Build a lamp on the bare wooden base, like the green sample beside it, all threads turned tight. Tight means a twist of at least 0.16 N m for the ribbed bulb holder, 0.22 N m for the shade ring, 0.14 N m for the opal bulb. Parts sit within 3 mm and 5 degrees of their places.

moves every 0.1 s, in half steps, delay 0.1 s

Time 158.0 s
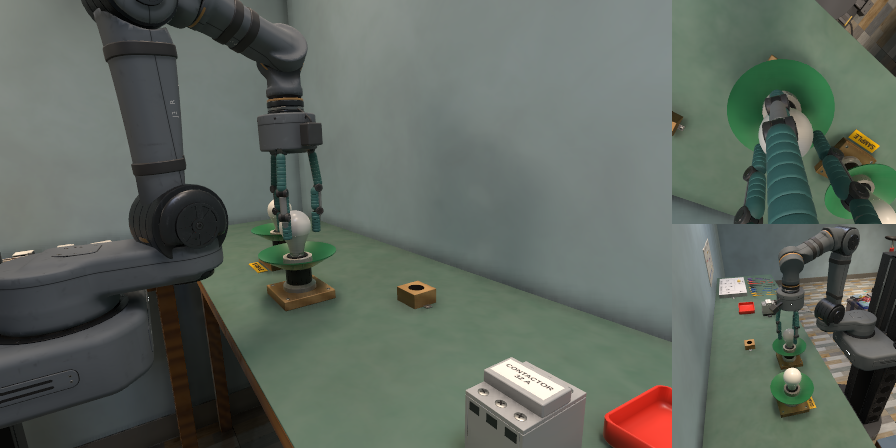C512 R478535424500600499412500453063e439450381

R500500500502392500500
R500500500500390500500
R500500500500390500500
R500500500500392502500
R500500500500392502500
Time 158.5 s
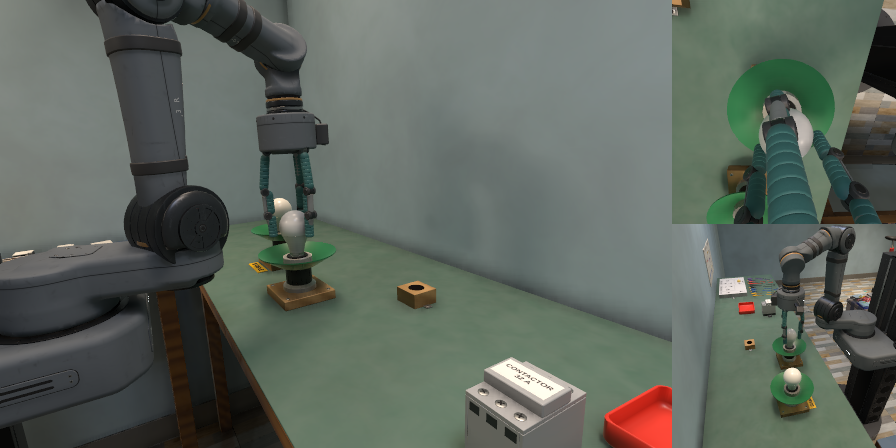C512 R478535424500600500494500400063e443450378

R500500500500392500500
R500500500500392500500
R500500500500392500500
R500500500500392502500
R500500500500392502500
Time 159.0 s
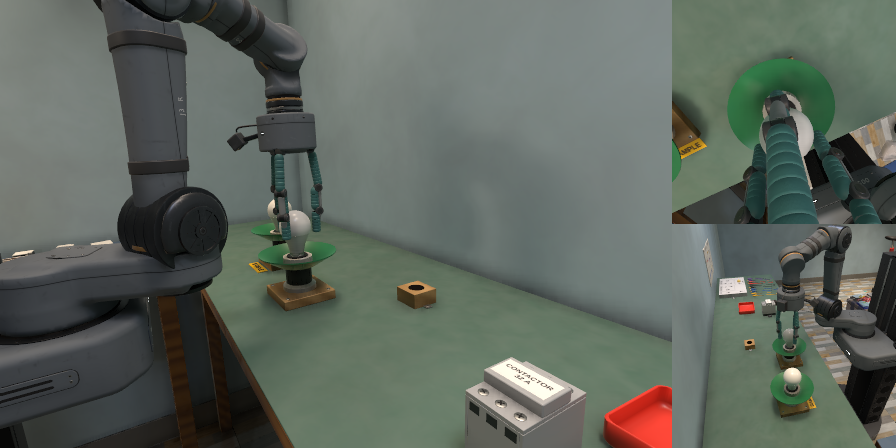C512 R478535424500600499582500443063e445450376

R500500500500392500500
R500500500502390500500
R500500500500392500500
R500500500500392500500
R500500500500392500500
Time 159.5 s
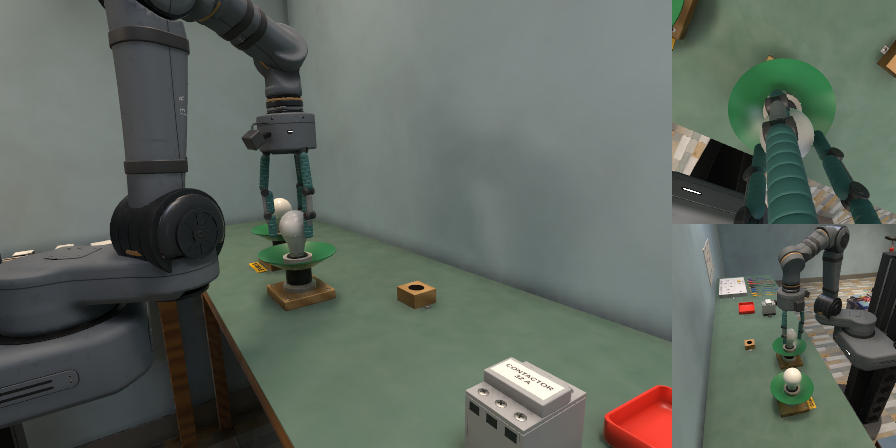C512 R478535424500600500591500541063e447450375

R500500500500392500500
R500500500500416500500
R500500500500460500500
hold
hold
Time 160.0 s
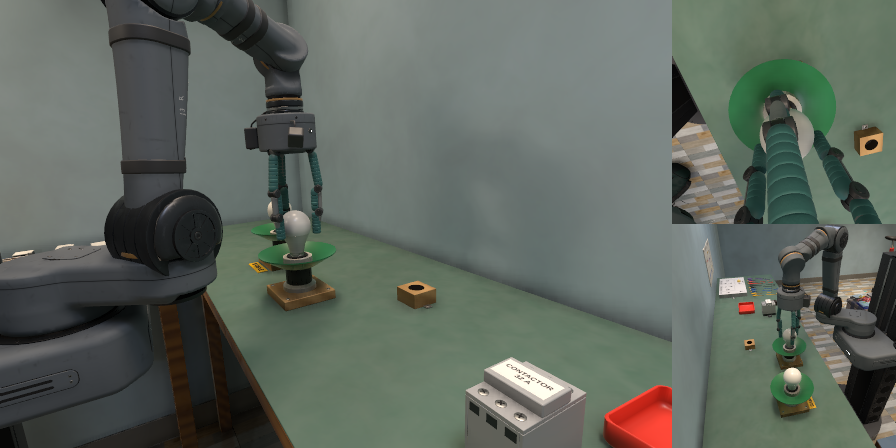C512 R478535424500600500553500585063e448450374

R502500500500502500489
hold
hold
hold
hold
